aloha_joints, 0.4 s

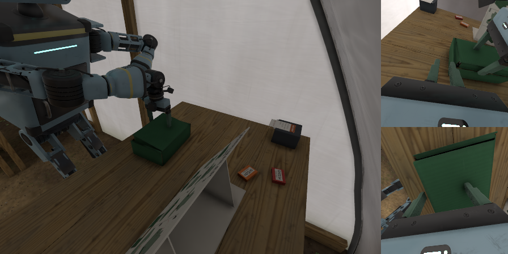R joints 99 -10 -94 60 80 -82 -12, 500 113 97, 5 0 -100, 99 -13 5, 95. L joints 97 65 -121 138 -15 -66 103, 442 245 123, 87 -13 -47, -15 -99 0, 24. Torso joints 464. Base. Camera 886 -494 544, -29 78 -56, 93 36 1
[1.686, 1.142, -2.104, 2.415, -0.265, -1.149, 1.803, 0.22, 1.735, -0.177, -1.643, 1.039, 1.400, -1.435, -0.207, 0.86, 0.464, 0.000, 0.000, 0.000]

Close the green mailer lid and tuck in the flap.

[1.687, 1.142, -2.104, 2.415, -0.265, -1.149, 1.803, 0.22, 1.703, -0.196, -1.634, 0.970, 1.423, -1.438, -0.261, 0.86, 0.464, 0.000, 0.000, 0.000]
